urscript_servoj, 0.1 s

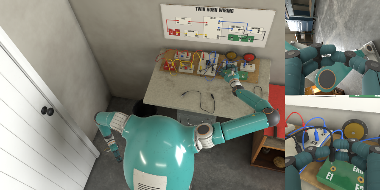R joints 108 95 -99 113 -37 -22 -137, 665 -279 944, 90 39 -18, 41 -91 5, 5, tips 0 -12 129, 12 9 131, -12 10 130. L joints 45 57 -110 54 -23 69 0, 23 370 455, -68 -63 -38, 24 29 -92, 0, tips 0 6 129, 12 -3 130, -12 -3 130. Torso joints 360. Base. Camera -509 -291 2340, 50 29 -82, 29 -94 -16
servoj([1.8922, 1.6552, -1.7242, 1.9686, -0.6523, -0.3856, -2.3927]) # right
rq_move(245) # right
set_thumb([0.000, -0.012, 0.129]) # right
set_index([0.012, 0.009, 0.131]) # right
set_middle([-0.012, 0.010, 0.130]) # right
servoj([0.7841, 0.9885, -1.9161, 0.9387, -0.3947, 1.2117, 0.0009]) # left
rq_move(255) # left
set_thumb([0.000, 0.006, 0.129]) # left
set_index([0.012, -0.003, 0.130]) # left
set_middle([-0.012, -0.003, 0.130]) # left
set_torso([0.360])
set_base([0.000, 0.000, 0.0000])

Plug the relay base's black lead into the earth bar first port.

servoj([1.8424, 1.6456, -1.6988, 1.9540, -0.7264, -0.3888, -2.3357]) # right
rq_move(255) # right
set_thumb([0.000, -0.007, 0.127]) # right
set_index([0.012, 0.005, 0.128]) # right
set_middle([-0.012, 0.006, 0.128]) # right
set_index([0.012, -0.002, 0.130]) # left
set_middle([-0.012, -0.002, 0.130]) # left
